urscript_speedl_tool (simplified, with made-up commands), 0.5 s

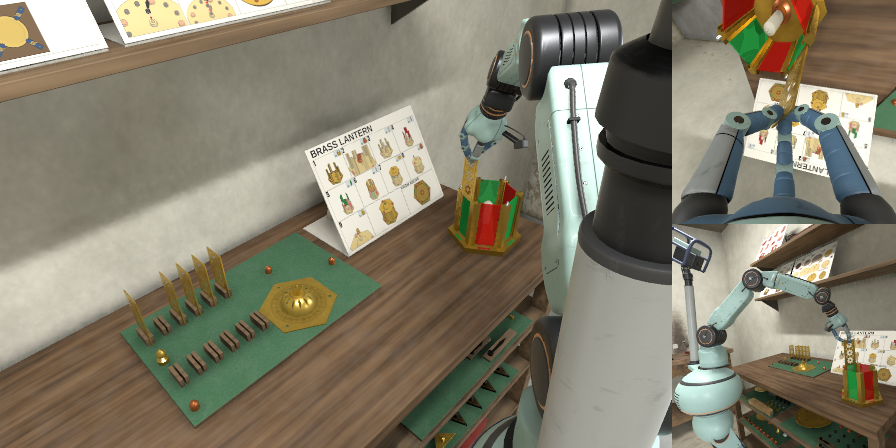R 305 521 1022, -9 90 42, -97 2 -25, 0, tips 0 -9 146, 6 4 146, -5 4 146. Base. Camera 1587, -3 57 82, 100 5 0

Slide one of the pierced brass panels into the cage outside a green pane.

speedl(in_tool([0.046, 0.003, 0.095, 0.02, -0.02, 0.01]), a=5)
rq_move(216)
set_thumb([0.000, 0.000, 0.000])
set_index([0.000, 0.000, 0.000])
set_middle([0.000, 0.000, 0.000])
set_base([0.000, 0.000, 0.000])
